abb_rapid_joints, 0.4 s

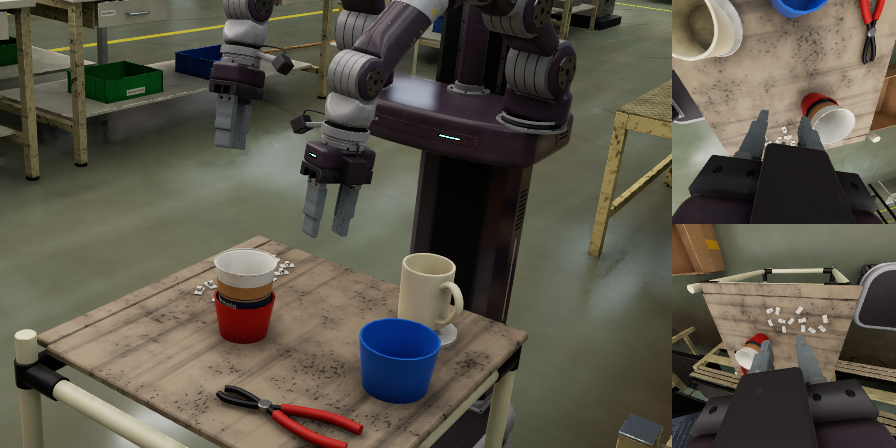R joints -3 23 14 98 12 29 74, 525 -145 987, 28 11 -95, -94 -15 -30, 34. L joints -9 45 11 71 2 44 78, 589 97 926, 15 -5 -99, 93 -34 16, 44. Torso joints 687. Camera 1551 730 1407, -78 -50 -38, -56 82 8
T_ROB_R: MoveAbsJ [-2.8,22.5,13.5,98.5,11.5,28.9,73.9], vmax, fine, tool0;
T_ROB_R: g_MoveTo 34.0;
T_ROB_L: MoveAbsJ [-9.4,44.8,11.3,70.8,1.7,44.0,77.9], vmax, fine, tool0;
T_ROB_L: g_MoveTo 43.8;
Set_torso [687.4];

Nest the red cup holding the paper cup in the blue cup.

T_ROB_R: MoveAbsJ [-2.4,22.2,13.5,98.8,11.1,29.4,73.9], vmax, fine, tool0;
T_ROB_L: MoveAbsJ [-13.0,54.6,8.4,60.0,2.0,44.1,81.5], vmax, fine, tool0;
T_ROB_L: g_MoveTo 39.8;
